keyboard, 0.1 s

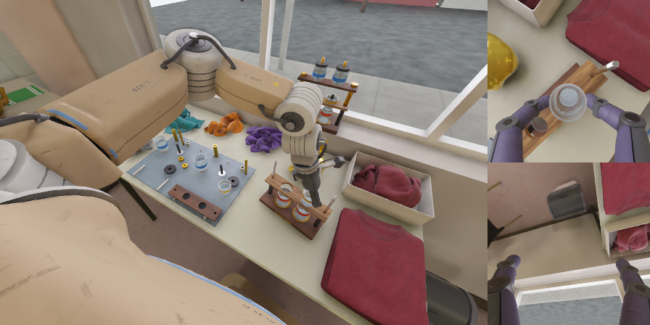R 602 257 20, 31 91 26, -63 0 77, 126, tips 0 -74 146, 0 74 147. L 198 471 296, 34 94 4, 11 0 -99, 42, tips 0 29 146, 0 -30 146. Base. Head 36 48. Camera 627, 0 74 67, 100 0 0

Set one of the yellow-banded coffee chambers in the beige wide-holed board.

L> f6 x15
